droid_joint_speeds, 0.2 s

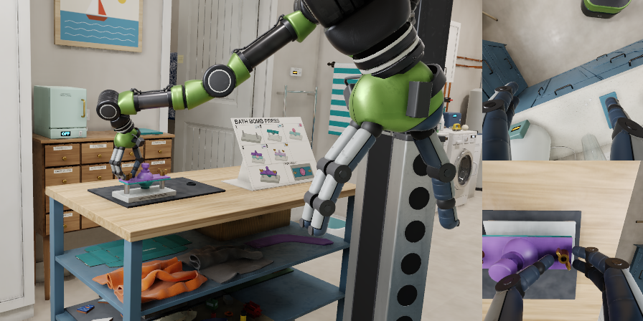R joints 9 43 38 -29 -109 -48, 636 -355 94, 0 0 -100, 80 60 0, 27, tips 0 -22 146, 12 22 147, -12 22 147. L joints 56 64 31 -36 -115 -66, 404 800 295, 0 0 -100, -100 0 0, 126, tips 0 75 145, 12 -74 147, -12 -74 147. Torso joints 775. Base. Camera 657 1206 420, -25 -95 -17, -97 24 6

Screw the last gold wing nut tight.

[-0.02, -0.08, 0.16, -0.13, 0.04, -0.26, 0.79, 0.000, 0.000, 0.000, 0.000, 0.000, 0.000, 0.000, 0.000, 0.000, 0.00, 0.00, 0.01, 0.00, -0.01, 0.00, 0.00, 0.000, 0.000, 0.000, 0.000, 0.000, 0.000, 0.000, 0.000, 0.000, 0.000, 0.000, 0.000, 0.00]
